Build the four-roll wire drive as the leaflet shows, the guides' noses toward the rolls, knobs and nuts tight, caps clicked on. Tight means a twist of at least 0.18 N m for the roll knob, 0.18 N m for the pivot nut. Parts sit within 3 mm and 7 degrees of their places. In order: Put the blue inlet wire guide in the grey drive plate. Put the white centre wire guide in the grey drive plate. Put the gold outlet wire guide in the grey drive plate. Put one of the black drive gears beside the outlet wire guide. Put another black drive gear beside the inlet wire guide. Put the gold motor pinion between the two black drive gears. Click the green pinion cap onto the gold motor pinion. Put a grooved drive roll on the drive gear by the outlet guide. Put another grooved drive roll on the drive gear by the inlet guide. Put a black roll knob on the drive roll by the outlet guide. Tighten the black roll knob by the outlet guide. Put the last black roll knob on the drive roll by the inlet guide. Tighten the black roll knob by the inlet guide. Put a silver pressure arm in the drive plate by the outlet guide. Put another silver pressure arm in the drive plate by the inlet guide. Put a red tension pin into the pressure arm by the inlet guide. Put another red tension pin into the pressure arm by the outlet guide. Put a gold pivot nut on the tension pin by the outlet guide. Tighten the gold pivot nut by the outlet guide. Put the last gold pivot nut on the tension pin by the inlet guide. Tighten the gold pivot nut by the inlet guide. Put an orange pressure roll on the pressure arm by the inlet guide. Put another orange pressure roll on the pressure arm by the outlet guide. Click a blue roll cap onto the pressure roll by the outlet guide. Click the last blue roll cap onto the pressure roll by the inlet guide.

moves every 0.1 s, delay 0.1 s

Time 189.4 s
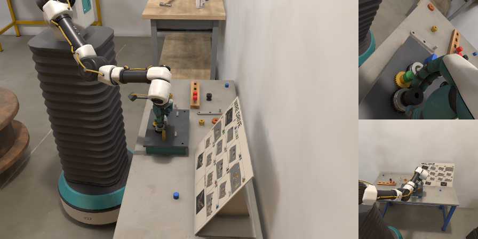C535 R478698535503600500500500600030t515524624i524569625m506569625r490540566l479539559e414647553

hold
R499498501500502500500t500503500i500497500m500497500
R500498502500504500500t500505500i500496500m500495500
R500498502500507500500i500496500
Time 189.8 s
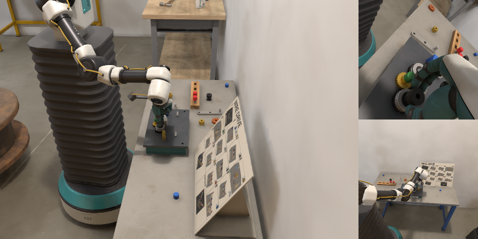C535 R478698535503600500502500600027t515526624i524568625m506567625r490540566l479539559e414647553

R499498502500512500500t500499500i500496500m500495500
R499498501500527500500i500496500m500495500
R499499501499544500500i500496500m501500500
R498499501499554500500t501510498i499497499m500496498
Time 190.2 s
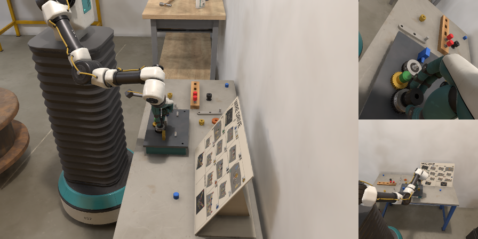C535 R478698535502600499528500596024t514525624i524564625m506563626r490540566l479539559e407650552

R498498501500556500500t502523494i498491497m499490495r500500497l500501498
R499498500500556499500t504532488i498486494m499483492l501500497
R500498501500555499500t505532487i498484494m499482491r500500497l501501497
R500498501499554499500i497483494m499481491r500500497l501501498
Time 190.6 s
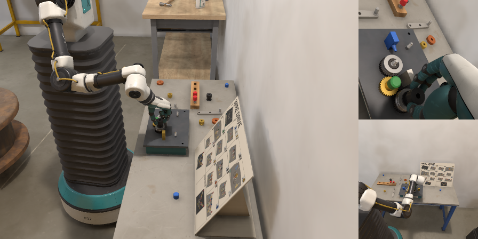C535 R478698535500600497587501550019t514529624i524563625m506564626r490540563l479539557e386657550

R500498501499555499500r500500497l501501498
R500498501499556499500r500500497l500500498
R500498501499556500500t503530488r500500497l500500498
R500498500499557501500
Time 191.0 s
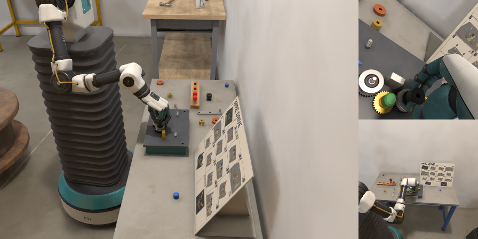C535 R478698536500600498597500476019t516530624i523564625m505564625r490540560l479540554e380666563

R499498500499558501500i498482493r500501498l500501498
R499498500498561501500
R499498501498558501500t501531488r500501498
R499497501498548501500
